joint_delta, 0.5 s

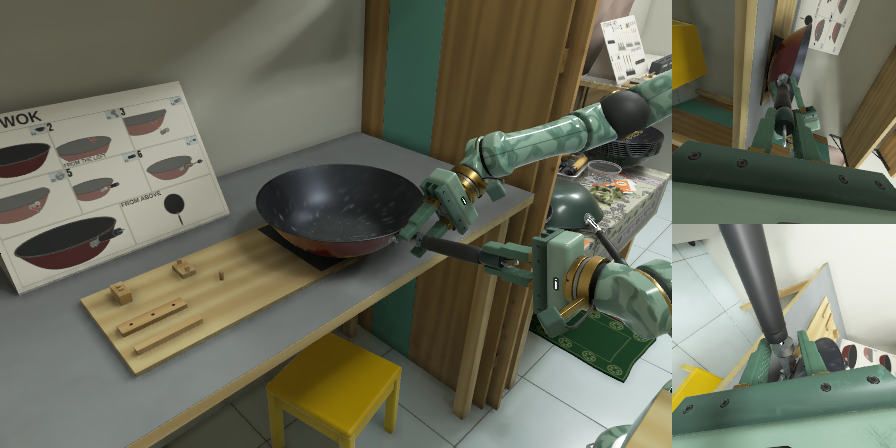R joints 58 3 -57 51 74 -35 83, 664 66 91, 53 66 -53, 46 29 84, 35. L joints 11 27 -20 108 58 -31 76, 542 145 129, 79 -57 -23, 19 -13 97, 22. Torso joints 344. Base. Camera 624 791 537, 20 -84 -50, -97 -24 1

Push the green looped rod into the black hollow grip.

R500500501499502499499474 L500502500500502502499478 B500500500
